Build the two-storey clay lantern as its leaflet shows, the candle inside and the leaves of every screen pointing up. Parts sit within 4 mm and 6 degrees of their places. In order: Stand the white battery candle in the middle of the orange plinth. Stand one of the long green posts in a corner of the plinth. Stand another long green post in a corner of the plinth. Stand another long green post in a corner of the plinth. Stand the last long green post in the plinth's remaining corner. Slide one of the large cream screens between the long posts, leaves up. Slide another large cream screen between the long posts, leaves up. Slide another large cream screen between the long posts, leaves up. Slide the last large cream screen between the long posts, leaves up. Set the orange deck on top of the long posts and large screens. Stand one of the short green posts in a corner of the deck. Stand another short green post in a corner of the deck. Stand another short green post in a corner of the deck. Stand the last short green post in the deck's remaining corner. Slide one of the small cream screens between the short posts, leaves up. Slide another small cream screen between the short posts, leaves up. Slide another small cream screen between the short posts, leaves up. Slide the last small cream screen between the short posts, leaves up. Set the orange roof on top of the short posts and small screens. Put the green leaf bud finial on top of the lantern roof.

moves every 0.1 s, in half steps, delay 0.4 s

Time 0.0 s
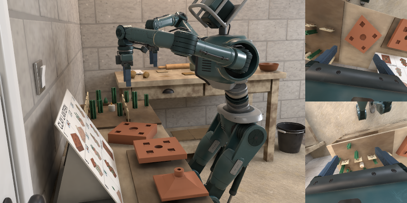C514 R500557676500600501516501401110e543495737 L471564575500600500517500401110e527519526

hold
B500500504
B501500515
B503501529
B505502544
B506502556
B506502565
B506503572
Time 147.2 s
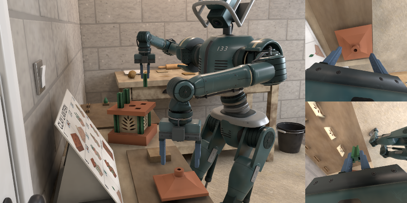C514 R488571653499600501600501499022e523536717 L516600447499600499597501477085e587537474

R501488391497510500500e409504389 Le500502500
R501490391497512500500e426484391 Le501502501
R501494388499512501500e443462396
R500496390500510500500e458450403
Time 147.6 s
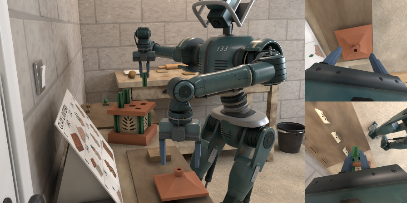C514 R488566630499600502600501491022e494539699 L516600447499600499597501477085e587537474

R498496391499510499500e471446404
R498498391497512500500e478456402
R498502391497512500500
R497508401497510500500
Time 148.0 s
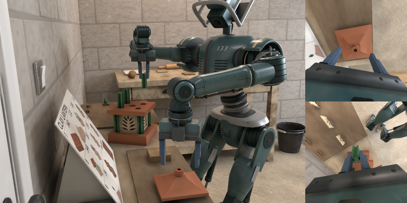C514 R488564607499600501599501483022e477536676 L516600447499600499597501477085e587537474

R498518421499508499500
R500524446
R498524472
R499522489499500501500
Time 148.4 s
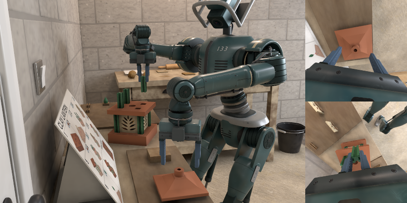C514 R488564584499600501597501475022e472527655 L516600447499600499597501477085e587537474

R500518497
R500516500
R499510501
R499506501
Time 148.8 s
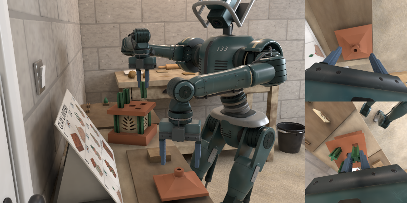C514 R488568572500600501596501472022e471528643 L516600447499600499597501477085e587537474

R500502500
hold
hold
R497504503
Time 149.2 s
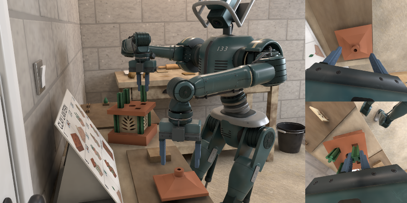C514 R488571571499600501596501472022e471530643 L516600447499600499597501477085e587537474

R496508504
R496512504
R499514501
R500516500
R500514500
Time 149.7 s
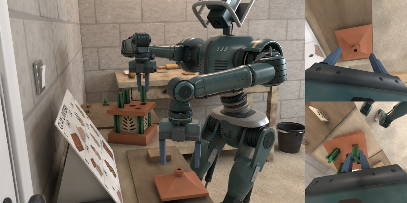C514 R487572572499600501596501472022e471530643 L516600447499600499597501477085e587537474

R500510500
R500508500
hold
hold
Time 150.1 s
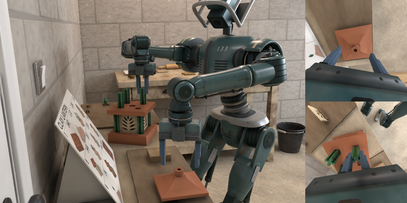C514 R487575572499600501596501472022e470532644 L516600447499600499597501477085e587537474

R500504500501500499516
hold
hold
hold
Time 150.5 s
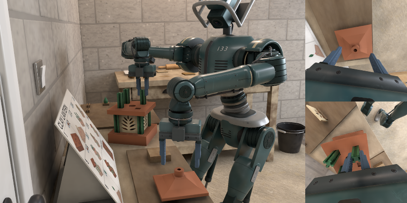C514 R487576572499600501596501472022e470532644 L516600447499600499597501477085e587537474

hold
hold
R500490500
R500476500
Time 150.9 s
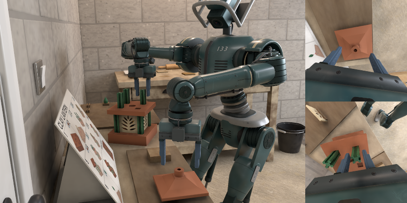C514 R487577572500600501596501472038e470533644 L516600447499600499597501477085e587537474

R499462504
R498456511
R493458532
R486468560e506484559
R481482587
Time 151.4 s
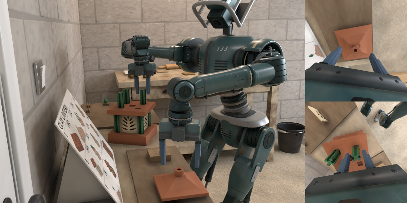C514 R487574572500600501596501472038e470532644 L516600447499600499597501477085e587537474

R477490603
R478496606
R476500608501500501500
R476500608
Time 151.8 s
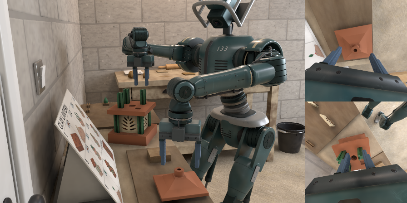C514 R485566581499600501596501472038e471528650 L516600447499600499597501477085e587537474

R478500609
R478500609
R478500609
R476500608
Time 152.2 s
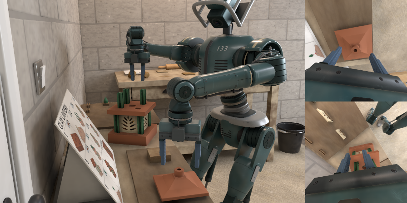C514 R480565604499600501596501472038e476531672 L516600447499600499597501477085e587537474

R476500608
R476502608501500501500
R476502608
R476504608e571518550
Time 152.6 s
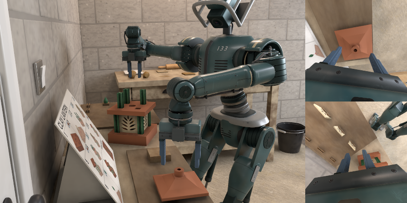C514 R476565627499600501596501472038e489535693 L516600447499600499597501477085e587537474

R476508608e569520540
R476510608
R478512606e564498530
R478516606e567480525 Le501496501
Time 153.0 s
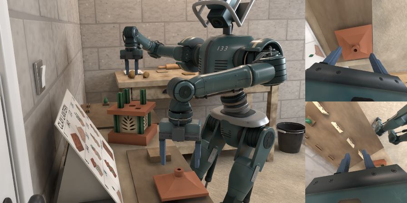C514 R471565649499600501596501472038e505538708 L516600447499600499597501477085e587537474

R478520606501498501500e565466520
R476524605e555460514
R476528605e547464510
R477538600e530480505
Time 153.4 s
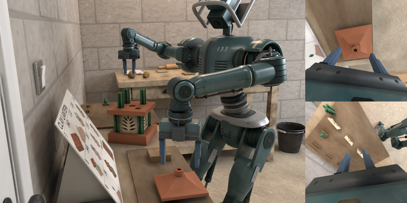C514 R466568672500600501596500472038e519541715 L516600447499600499597501477085e587537474

R477548598e519492503
R479560586
R481574575
R488576556
